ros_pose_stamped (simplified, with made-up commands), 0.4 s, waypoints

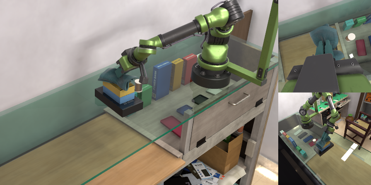R 433 -120 141, -7 -64 -77, -99 11 0, 9. Camera 1499 947 1014, -63 -57 -54, -70 72 6
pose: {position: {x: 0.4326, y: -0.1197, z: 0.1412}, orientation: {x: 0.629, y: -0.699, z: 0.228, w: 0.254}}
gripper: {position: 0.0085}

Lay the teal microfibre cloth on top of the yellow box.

pose: {position: {x: 0.4326, y: -0.1201, z: 0.1244}, orientation: {x: 0.629, y: -0.698, z: 0.228, w: 0.255}}
gripper: {position: 0.0485}
